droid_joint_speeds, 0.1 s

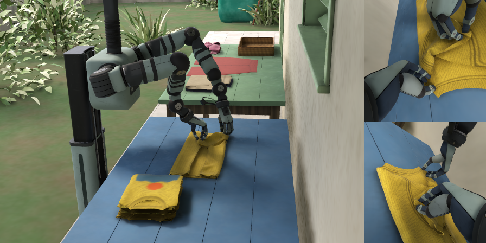R joints 105 -14 53 110 54 38 11, 399 81 821, 5 2 -100, 94 35 5, 5, tips 13 29 104, 18 46 106, 3 47 105, -11 46 102. L joints 113 26 26 98 10 -10 -78, 500 164 818, -9 17 -98, -50 85 19, 17, tips 13 -24 104, 18 -54 105, 3 -54 105, -10 -55 102. Torso joints 725. Base. Camera 688 -1947 1640, -17 93 -34, 99 16 -4

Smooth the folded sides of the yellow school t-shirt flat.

[0.00, 0.00, 0.00, 0.00, 0.00, 0.00, 0.00, 1.00, 0.000, 0.000, 0.000, 0.000, -0.020, -0.008, 0.000, -0.014, 0.001, 0.000, -0.015, 0.001, 0.00, 0.00, 0.00, 0.00, 0.00, 0.00, 0.00, 0.78, 0.000, 0.000, 0.000, 0.000, 0.000, 0.000, 0.000, 0.000, 0.000, 0.000, 0.000, 0.000, 0.000, 0.000, 0.000, 0.00]
